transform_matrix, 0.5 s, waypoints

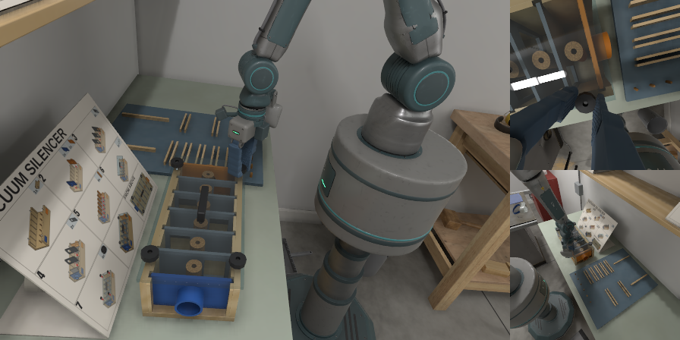R 401 121 127, 1 -1 -100, -39 -92 0, 29. Base. Camera 353 820 621, 2 -81 -58, -98 -12 14
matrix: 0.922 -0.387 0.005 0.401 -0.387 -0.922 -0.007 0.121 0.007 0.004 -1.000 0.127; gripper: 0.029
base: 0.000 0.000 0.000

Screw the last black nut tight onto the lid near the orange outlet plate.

matrix: 0.013 -1.000 0.005 0.392 -1.000 -0.013 -0.002 0.135 0.003 -0.005 -1.000 0.127; gripper: 0.020
